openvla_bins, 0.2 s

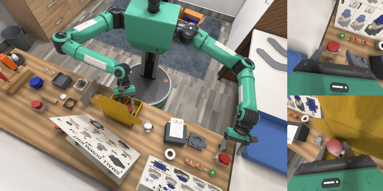R -93 67 869, 8 92 39, -98 14 -13, 55. L 457 292 826, -22 90 37, -96 -27 10, 77. Base. Camera 964, 5 -47 -88

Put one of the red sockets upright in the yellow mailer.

127 134 137 128 128 128 104 128 128 128 128 128 128 179 128 128 128
